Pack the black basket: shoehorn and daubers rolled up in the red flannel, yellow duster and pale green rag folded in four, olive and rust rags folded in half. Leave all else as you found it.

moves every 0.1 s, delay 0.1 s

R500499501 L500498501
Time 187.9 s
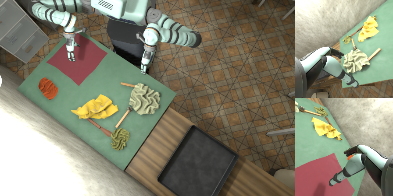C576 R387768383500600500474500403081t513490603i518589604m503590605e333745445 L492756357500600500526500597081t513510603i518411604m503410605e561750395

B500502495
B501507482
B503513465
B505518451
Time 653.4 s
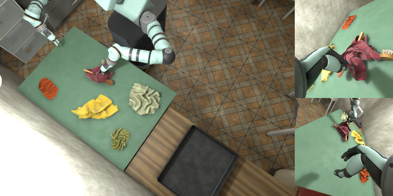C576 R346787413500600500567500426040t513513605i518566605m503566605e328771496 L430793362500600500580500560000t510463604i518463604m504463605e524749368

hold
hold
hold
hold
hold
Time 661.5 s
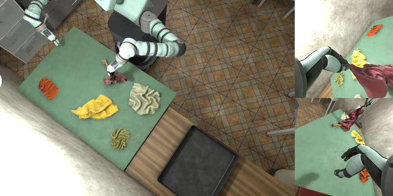C576 R346787413500600500567500426040t513513605i518566605m503566605e328771496 L446752342484598486574521564000t510463604i518463604m504463605e538743378

L486491499499501502500
L483489498498502502500
L483489499498502502500
L483491500498501503500
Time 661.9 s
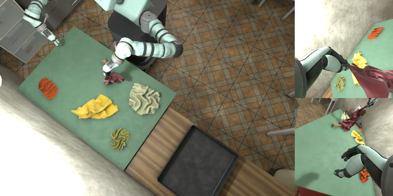C576 R346787413500600500567500426040t513513605i518566605m503566605e328771496 L439748341481597484575524562000t510463604i518463604m504463605e532742375

L483493502498501503500
L483495504i496520488
L482497506499501500500
L483500508500502499500
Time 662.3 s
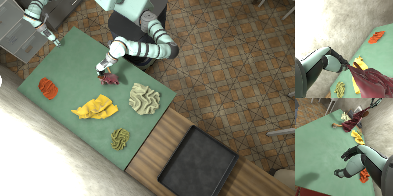C576 R346787413500600500567500426040t513513605i518566605m503566605e328771496 L431746342479596483575527560000t510463604i518463604m504463605e526740372

L484502510
L485502511501501500500
L485503511501501499500
L485505510
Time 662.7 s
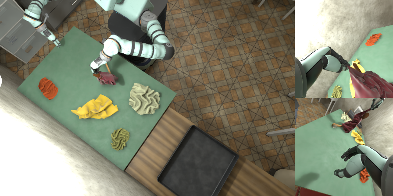C576 R346787413500600500567500426040t513513605i518566605m503566605e328771496 L424748346480597485577525559000t510463604i518463604m504463605e520739371

L486506510501501499500
L487508510501502499500
L488510509501501498500
L488512508502501498500
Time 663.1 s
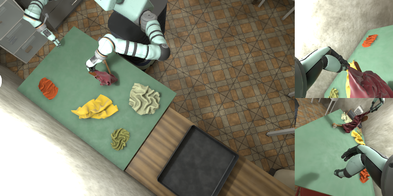C576 R346787413500600500567500426040t513513605i518566605m503566605e328771496 L418752350482597486578522558000t510463604i518463604m504463605e515739369

L489512508502501498500e488499498
L490512509502501498500
L490512509502501498500
L490512508502501498500
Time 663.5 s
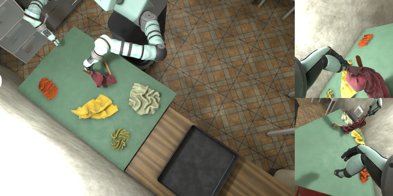C576 R346787413500600500567500426040t513513605i518566605m503566605e328771496 L412759354486598490580517558000t510463604i518463604m504463605e510739368

L490513508502501498500
L490513508501501498500
L490512508501500498500
L490512508502500498500
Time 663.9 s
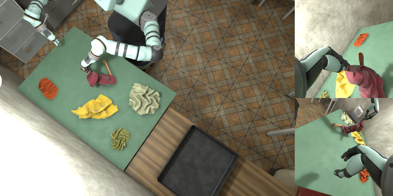C576 R346787413500600500567500426040t513513605i518566605m503566605e328771496 L408765357489599492581514558000t510463604i518463604m504463605e505740367

L490512508502501498500
L490513508501501498500
L490513508501501498500
L491513508501501498500
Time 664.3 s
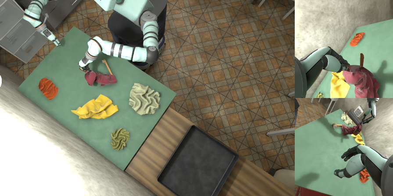C576 R346787413500600500567500426040t513513605i518566605m503566605e328771496 L403772360492600494582510557000t510463604i518463604m504463605e499741367

L491513508501501498500
L491513508502501499500
L491513507502501499500
L491513507501500498500
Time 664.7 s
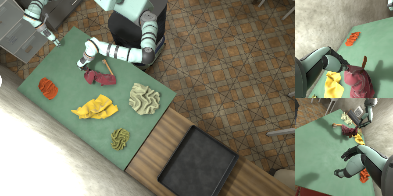C576 R346787413500600500567500426040t513513605i518566605m503566605e328771496 L398778363495600497583506556000t510463604i518463604m504463605e494743366

L491513507501500498500
L490513508501501499500
L491513508501501499500
L491513507501501499500
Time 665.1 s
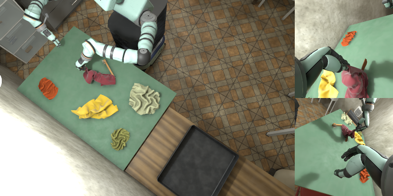C576 R346787413500600500567500426040t513513605i518566605m503566605e328771496 L394785367498600498583503555000t510463604i518463604m504463605e488745366

L491513507501501499500
L490513508501501499500
L490513508
L491513508
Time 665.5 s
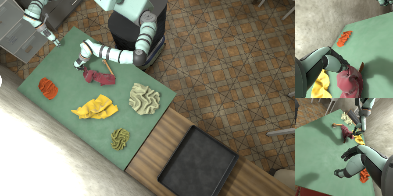C576 R346787413500600500567500426040t513513605i518566605m503566605e328771496 L389791370499600500584501554000t510463604i518463604m504463605e483747366

L491512509500500500500
L490511508
L491511507500500500500
L495506505
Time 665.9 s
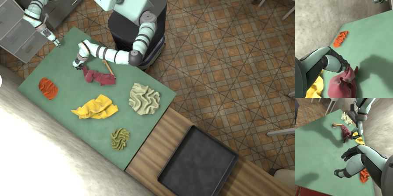C576 R346787413500600500567500426040t513513605i518566605m503566605e328771496 L384797373500600500584500554000t510463604i518463604m504463605e477750366

hold
hold
hold
hold
